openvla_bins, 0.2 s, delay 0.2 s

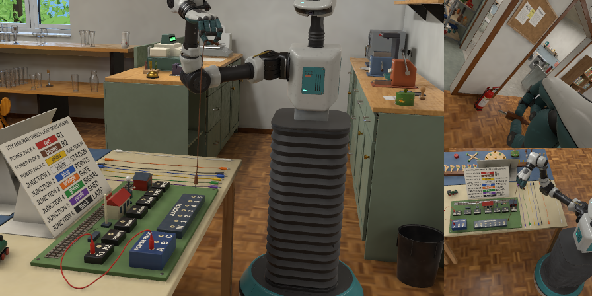R -26 -341 1738, 25 97 -5, 60 -19 -77, 1, tips 18 34 107, 19 55 108, 7 46 63, -10 43 56, -22 41 51. Base. Camera 1416, 2 -96 -26

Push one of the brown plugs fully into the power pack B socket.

128 128 128 128 128 128 1 128 128 128 128 128 128 128 128 128 128 128 128 128 128 128 162 128 128
